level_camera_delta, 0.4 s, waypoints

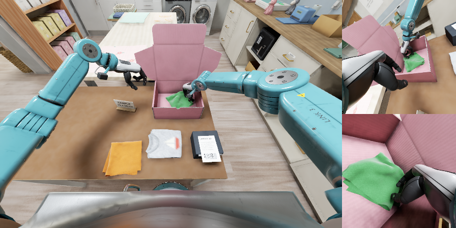R 108 538 515, 8 100 0, -48 4 88, 14, tips 15 27 124, 15 67 125, 6 44 74. L -149 362 428, 15 99 0, -83 13 -54, 17, tips 15 -25 124, 16 -70 125, 7 -43 74. Base. Head 0 54. Camera 1366, 0 81 58, 100 0 0

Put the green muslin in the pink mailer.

R501507500500500500501t500500500i500500500m500500500 L500500500500500500499t500500500i500499499m500500500
